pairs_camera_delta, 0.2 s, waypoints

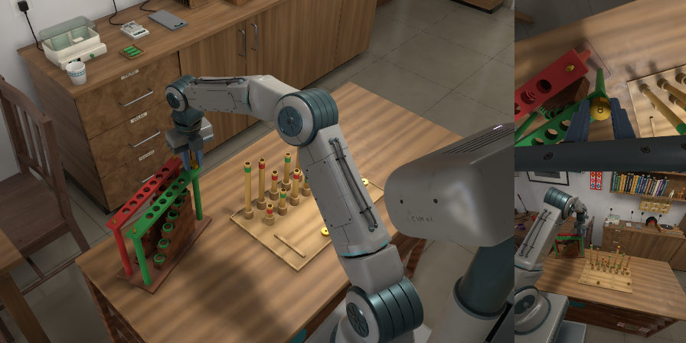R -169 -21 1301, 0 72 69, 84 -38 39, 24. Base. Camera 1119, 0 -72 -69

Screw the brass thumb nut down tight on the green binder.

position x=+0 y=+0 z=+0 rotation rx=+0.0 ry=+0.4 rz=+0.4 grip=-24 | base forward=+0 left=+0 turn_left=+0.0
